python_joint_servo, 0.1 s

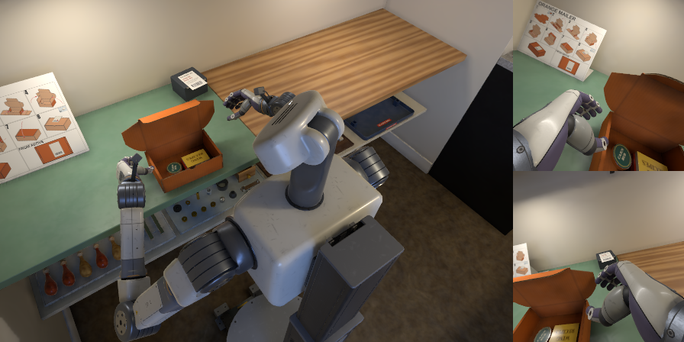R joints 24 14 -5 124 26 -79 58, 583 -138 1048, 38 69 -62, 91 -38 15, 47, tips 15 16 124, 21 78 125, 4 78 125, -12 79 122, -27 80 109. L joints 14 33 -12 119 27 -58 82, 595 192 963, 45 -71 -55, -85 -53 0, 46, tips 9 -16 124, 21 -77 125, 4 -78 125, -12 -78 122, -27 -80 109. Torso joints 682. Base. Camera -243 343 1873, 51 -38 -77, -57 -82 3
right.servo_j([0.423, 0.239, -0.089, 2.172, 0.450, -1.384, 1.011])
right.gripper.move(0.047)
right.move_thumb(0.015, 0.016, 0.124)
right.move_index(0.021, 0.078, 0.125)
right.move_middle(0.004, 0.078, 0.125)
right.move_ring(-0.012, 0.079, 0.122)
right.move_little(-0.027, 0.080, 0.109)
left.servo_j([0.250, 0.571, -0.208, 2.070, 0.478, -1.008, 1.426])
left.gripper.move(0.046)
left.move_thumb(0.009, -0.016, 0.124)
left.move_index(0.021, -0.077, 0.125)
left.move_middle(0.004, -0.078, 0.125)
left.move_ring(-0.012, -0.078, 0.122)
left.move_little(-0.027, -0.080, 0.109)
torso.move(0.682)
base.move(0.000, 0.000, 0.000)

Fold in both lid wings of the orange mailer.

right.servo_j([0.382, 0.221, 0.018, 2.070, 0.533, -1.250, 1.007])
left.servo_j([0.254, 0.637, -0.137, 1.988, 0.644, -0.860, 1.384])
left.move_thumb(0.014, -0.016, 0.124)
left.move_index(0.021, -0.078, 0.125)
torso.move(0.684)
